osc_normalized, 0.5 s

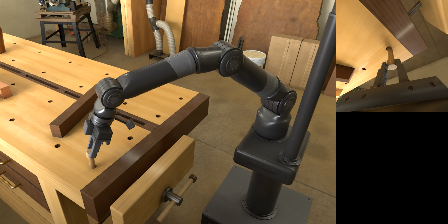R 453 716 1008, 26 27 -93, -86 50 -9, 26. Camera -118 1110 1585, 47 -69 -55, -82 -57 0

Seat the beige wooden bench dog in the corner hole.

[0.031, -0.019, -0.004, 0.045, 0.079, 0.001, 1.00]
